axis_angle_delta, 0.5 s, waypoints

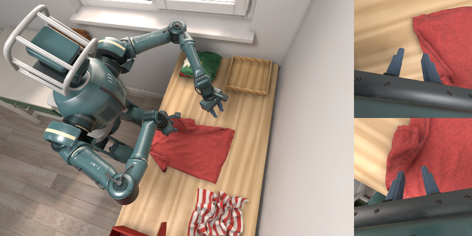R 363 24 110, 21 26 -94, 65 -76 -6, 34. L 560 151 116, 37 -14 -92, -50 -87 -6, 36. Base. Camera 627 -311 1045, -25 37 -89, 94 29 -14

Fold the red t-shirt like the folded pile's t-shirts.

right position: 5.2 10.0 -5.2; rotation: 0.03 -0.11 -0.99 23.7
left position: 8.5 -3.8 -6.2; rotation: -0.10 -0.18 0.98 25.8
base: 0.0 0.0 0.0
